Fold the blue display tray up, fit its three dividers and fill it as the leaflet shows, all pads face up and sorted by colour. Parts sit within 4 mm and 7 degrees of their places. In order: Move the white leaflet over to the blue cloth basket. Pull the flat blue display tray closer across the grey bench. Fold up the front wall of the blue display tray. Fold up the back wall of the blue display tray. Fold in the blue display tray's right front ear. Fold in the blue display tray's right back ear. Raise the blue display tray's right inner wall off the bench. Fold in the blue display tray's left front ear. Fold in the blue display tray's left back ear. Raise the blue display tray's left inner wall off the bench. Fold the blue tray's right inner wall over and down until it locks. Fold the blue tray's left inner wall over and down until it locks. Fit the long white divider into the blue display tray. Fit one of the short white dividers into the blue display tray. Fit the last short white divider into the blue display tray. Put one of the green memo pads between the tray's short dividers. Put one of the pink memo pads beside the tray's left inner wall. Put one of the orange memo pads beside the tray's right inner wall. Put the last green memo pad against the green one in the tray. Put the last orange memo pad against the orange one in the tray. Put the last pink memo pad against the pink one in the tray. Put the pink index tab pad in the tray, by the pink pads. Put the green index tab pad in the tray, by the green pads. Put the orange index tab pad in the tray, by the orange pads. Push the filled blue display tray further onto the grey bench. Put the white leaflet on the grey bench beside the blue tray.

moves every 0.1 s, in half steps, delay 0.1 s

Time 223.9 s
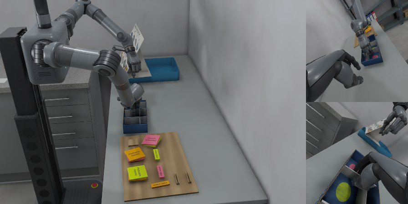C528 R464717632498599510490490599016t517530623i525563625m506563625r487540566e450610543 L465682685505600493453509588009t517472624i525435625m506456575r487460567e386589742

R500476500
R500452500
R500444500
R498444500
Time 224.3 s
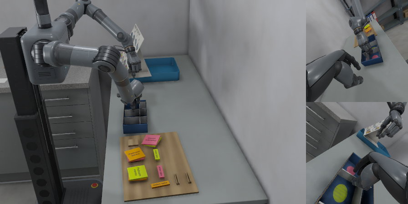C528 R464709632498599510490490599016t517531623i525563625m506563625r487540566e450603543 L465682685505600493453509588009t517472624i525435625m506456575r487460567e386589742

R500444500
R500450500
R500468500
hold
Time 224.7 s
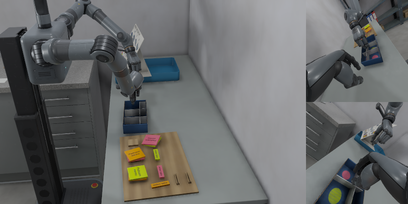C528 R464699632498599510490490599016t517531623i525563625m506563625r487540566e449593542 L464682685505600493453509588009t517472624i525435625m506456575r487460567e386589742

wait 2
Rt500499501i500502501
Rt500490502i501512502m500493494
Rt500475502i503527502m500482476
Rt500464499i503535499m500481460
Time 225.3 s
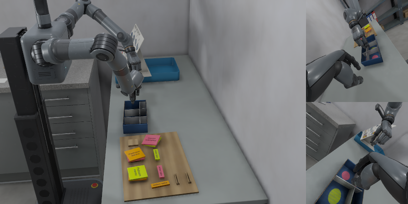C528 R464699632498599510490490599023t517525625i526570626m506558621r487540566e449593542 L465682685505600493453509588009t517472624i525435625m506456575r487460567e386589742

Rt500466496i503528497m500489462
Ri501517496m500499475
Ri501507498
Rt500497499m500501496
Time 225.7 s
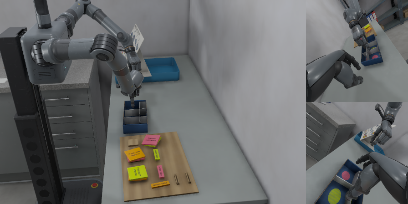C528 R464699632498599510490490599069t517489622i529604624m506543577r487540566e449593542 L465682685505600493453509588009t517472624i525435625m506456575r487460567e386589742

hold
hold
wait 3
R500500484500500498500t500506502i499494501
R501500460500500494500
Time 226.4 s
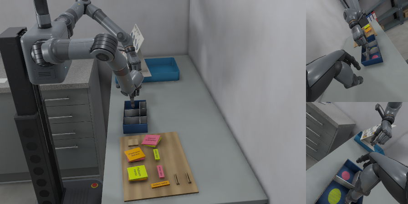C528 R464699631499599510489490599070t517488622i529604624m506544575r487540566e448593541 L465683685505600493453509588009t517472624i525435625m506456575r487460567e386589742

R502502430500502492500
R501504406502500488500t500502501
R501504396502500486500
R501502394502500486500
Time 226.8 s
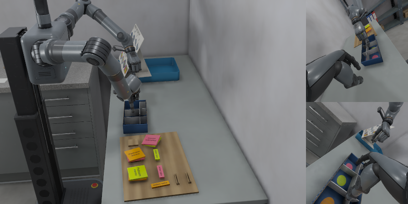C528 R465699612508599511489490599063t517493624i528599625m506544575r487540566e440593525 L465682685505600493453509588009t517472624i525435625m506456575r487460567e386589742

R501502394500500486500e442490432
R501504394500500486500e440488440
R503502396500500486500e436494442
R503502396502500488500e430502442
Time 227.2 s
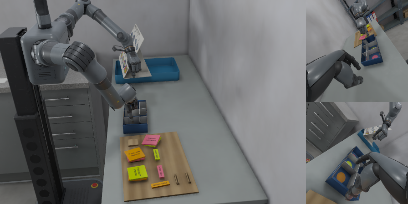C528 R466700589519598511488491599062t517493624i528599625m506544575r487540566e426592510 L465682685505600493453509588009t517472624i525435625m506456575r487460567e385589742

R503504394502500488500e424512444
R501504394500500486500e420516450
R503502392500500486500e419514456
R503500394502500486500e429510468
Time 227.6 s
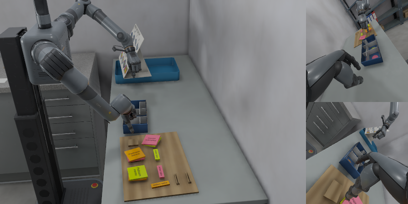C528 R467700565529595512487491599062t517493624i528599625m506544575r487540566e408595498 L464683685505600493453509588009t517472624i525435625m506456575r487460567e385589742

R503500394500500486500e443500480
R503502394500500486500
R503502394502500486500
R503502396502500486500
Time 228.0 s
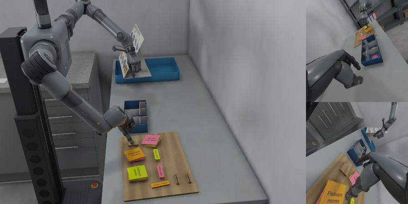C528 R468700541539591513486492599062t517493624i528599625m506544575r487540566e397594495 L464682685505600493453509588009t517472624i525435625m506456575r487460567e385589742

R503504400502500486500
R503506404500500488500
R503508410500502488500
R503510414500502488500
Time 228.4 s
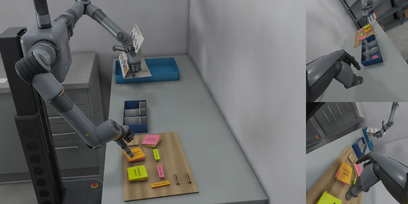C528 R469701520548586514486492599062t517493624i528599625m506544575r487540566e394595494 L464682685505600493453509588009t517472624i525435625m506456575r487460567e385589742

R501512416500500490500
R502512422500500490500
R502510440502500492500
R501506460500500494500
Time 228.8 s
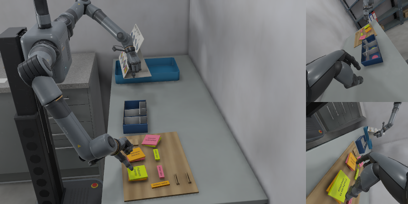C528 R469703503554583515485492599062t517493624i528599625m506544575r487540566e397598494 L464682685505600493453509588009t517472624i525435625m506456575r487460567e385589742

R499504482
hold
hold
R500498500
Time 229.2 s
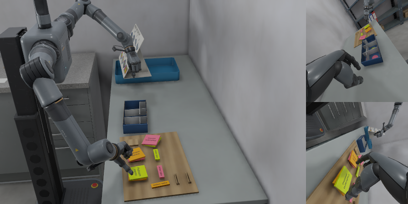C528 R469704501556582515485493599062t517493624i528599625m506544575r487540566e397599494 L464682685505600493453509588009t517472624i525435625m506456575r487460567e385589742

R502502500
R502524498
R502544498500498500500
R502546498e534528507
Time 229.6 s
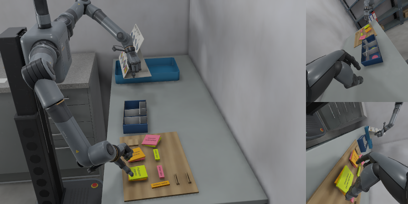C528 R469709501555582515484493598062t517493624i528599625m506544575r487540566e400602494 L464682685505600493453509588009t517472624i525435625m506456575r487460567e385589742

R502538500500498500500e528522507
R500532500
R498528500
R498516500
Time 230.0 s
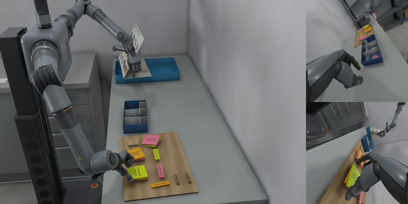C528 R470716501555582516483492598062t517493624i528599625m506544575r487540566e405607496 L465682685505600493453509588009t517472624i525435625m506456575r487460567e385589742

hold
hold
hold
R500498502t500503500i499493501
hold
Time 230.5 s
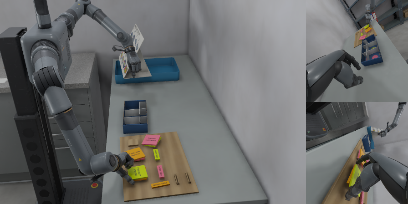C528 R470717501555582516483493598061t517494624i528598625m506544575r487540566e405607496 L465682685505600493453509588009t517472624i525435625m506456575r487460567e385589742

R500500502t500504500
Rt500503500i500496500
Rt500504500
Ri500497500
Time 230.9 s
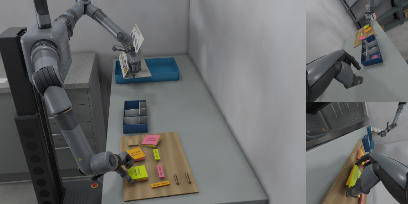C528 R470717501555582516483493598052t517499624i528591625m506544575r487540566e405607496 L464682685505600493453509588009t517472624i525435625m506456575r487460567e385589742

Rt500503500i500497500
Rt500503500i500497500
Rm500500499
Rt500508501i499493501m500500497r500500498
Rt500513501i499488500r500500497
Rm500500497
R500498500i499488500m500500497r500500497
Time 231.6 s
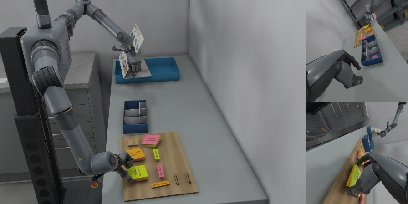C528 R470717501555582516483493598048t516502624i527588625m506544572r487540564e405607496 L464682685505600493453509588009t517472624i525435625m506456575r487460567e385589742

R500486500t502512501m500500497r500500497
R500470502m500500497
R500450506m500500497r500500497
R500436516500500502500
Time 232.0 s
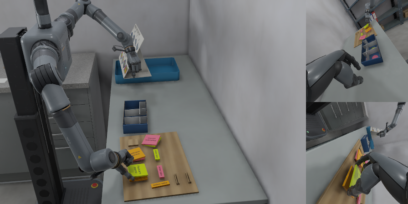C528 R470711502555582515483493598048t516502624i527589625m506544568r487540560e401603495 L465682685505600493453509588009t517472624i525435625m506456575r487460567e385589742

R497440546498502508500m500500497r500501497
R496452580496504514500
R497464600497504518500m500500497
R497472608497504520500m500501498r500501499
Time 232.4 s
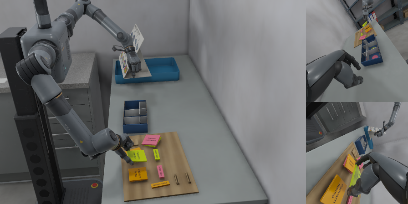C528 R469700517548587511487494599048t516502624i527589625m506544565r487541558e393594494 L464682685505600493453509588009t517472624i525435625m506456575r487460567e386589742

R497482610497504520500
R497490608499504518500
R497496610499504520500
R497498610497506520500
